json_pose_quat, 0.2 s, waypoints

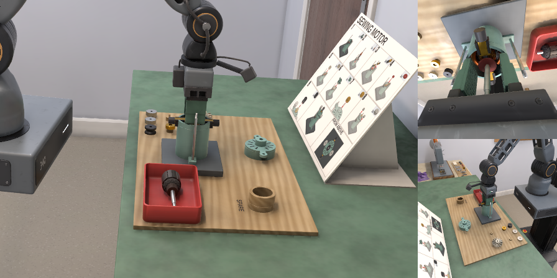R 447 95 914, 0 0 -100, 13 -99 0, 38. Base. Camera 505 -1205 1409, -2 92 -39, 99 5 8
{"arm": {"position": [0.447, 0.095, 0.914], "rotation": [0.000, -0.998, -0.063, -0.001], "gripper": 0.038}, "base": [0.000, 0.000, 0.000]}

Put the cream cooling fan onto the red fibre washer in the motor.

{"arm": {"position": [0.447, 0.095, 0.924]}}
